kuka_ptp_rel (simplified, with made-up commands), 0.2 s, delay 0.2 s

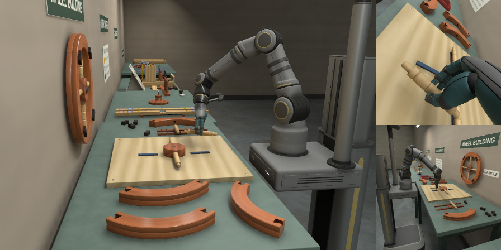R joints 65 21 25 111 29 67 -125, 363 -155 82, 0 0 -100, 37 93 0, 14, tips 13 25 104, 18 52 105, 3 52 105. Torso joints 524. Base. Camera 600 1163 463, -13 -96 -26, -99 13 1

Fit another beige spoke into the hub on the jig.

PTP_REL {A1 -2.43, A2 2.79, A3 0.89, A4 0.70, A5 -2.28, A6 -2.12, A7 -2.01}
GRIP(0.0)
